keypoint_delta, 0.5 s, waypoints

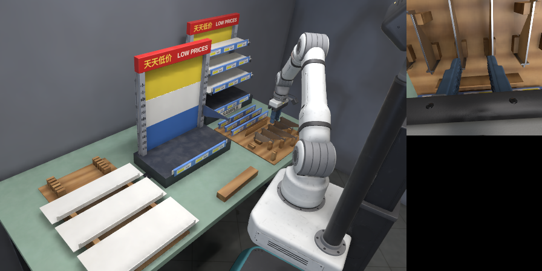R 433 824 1382, 0 100 0, -70 0 -72, 35. Base. Camera 937, 5 57 82, 100 -8 0

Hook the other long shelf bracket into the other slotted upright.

R534516503500500500500501500 B500500500
